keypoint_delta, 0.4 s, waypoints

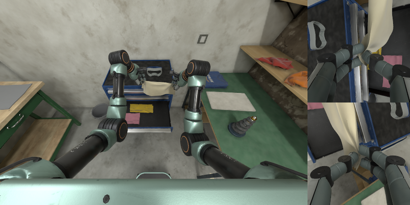R 133 443 499, -22 82 53, 25 -47 84, 0, tips 0 -8 146, 12 7 148, -12 8 146. L -72 442 542, 37 84 40, -10 47 -88, 0, tips 0 13 144, 12 0 146, -12 0 145. Base. Head 0 52. Camera 1621, 0 79 62, 100 0 0

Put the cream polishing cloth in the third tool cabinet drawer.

R501597499500499500500500500t500523487i500482491m500484492 L499597500499502496500498504t500484492i500513492m500512493 B500500500
